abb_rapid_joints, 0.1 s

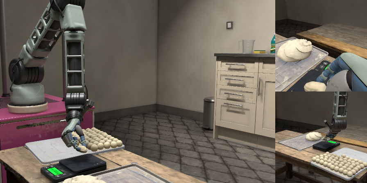R joints -8 44 -4 132 -138 46 -128, 832 -105 580, 60 16 -79, 26 -97 0, 8, tips 12 24 104, 13 52 105, 6 37 61, -8 34 54, -18 33 49. Camera 1737 -630 921, -74 65 -13, 66 75 1
MoveAbsJ [-8.3,43.5,-4.0,132.3,-138.1,46.3,-128.4], vmax, fine, tool0;
g_MoveTo 8.3;
Set_thumb [12.3,23.6,104.1];
Set_index [12.8,52.3,105.1];
Set_middle [5.5,36.7,60.9];
Set_ring [-8.4,33.9,54.5];
Set_little [-17.8,33.2,48.9];

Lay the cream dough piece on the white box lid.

MoveAbsJ [-10.1,43.0,-4.1,134.0,-132.8,47.1,-127.9], vmax, fine, tool0;
g_MoveTo 5.3;
Set_thumb [12.4,25.3,103.7];
Set_index [12.7,51.3,105.0];
Set_middle [5.5,36.8,61.7];
Set_ring [-8.6,34.0,55.1];
Set_little [-17.6,33.2,48.8];
